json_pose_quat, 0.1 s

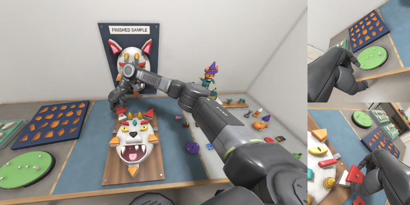R 550 -5 106, 0 0 -100, -16 99 0, 21, tips 16 23 124, 15 71 125, 7 45 63, -10 43 56, -22 42 51. L 274 419 224, 0 0 -100, -100 0 0, 24, tips 15 -20 124, 15 -74 125, 6 -44 74, -10 -40 66, -21 -39 59. Base. Camera 90 -27 549, 69 -27 -68, -35 -94 2
{"right": {"position": [0.550, -0.005, 0.106], "rotation": [0.002, 0.078, -0.997, 0.001], "gripper": 0.021, "thumb": [0.016, 0.023, 0.124], "index": [0.015, 0.071, 0.125], "middle": [0.007, 0.045, 0.063], "ring": [-0.010, 0.043, 0.056], "little": [-0.022, 0.042, 0.051]}, "left": {"position": [0.274, 0.419, 0.224], "rotation": [0.001, 0.707, -0.707, 0.000], "gripper": 0.024, "thumb": [0.015, -0.020, 0.124], "index": [0.015, -0.074, 0.125], "middle": [0.006, -0.044, 0.074], "ring": [-0.010, -0.040, 0.066], "little": [-0.021, -0.039, 0.059]}, "base": [0.000, 0.000, 0.000]}

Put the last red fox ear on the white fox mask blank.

{"right": {"position": [0.551, -0.004, 0.101], "rotation": [-0.003, 0.080, -0.997, 0.001], "gripper": 0.005, "thumb": [0.017, 0.037, 0.121], "index": [0.017, 0.059, 0.122], "middle": [0.007, 0.046, 0.063], "ring": [-0.010, 0.044, 0.056], "little": [-0.021, 0.041, 0.051]}, "left": {"rotation": [0.000, 0.707, -0.707, 0.000], "thumb": [0.015, -0.019, 0.124], "index": [0.016, -0.074, 0.125], "middle": [0.006, -0.044, 0.075], "ring": [-0.010, -0.040, 0.065]}}
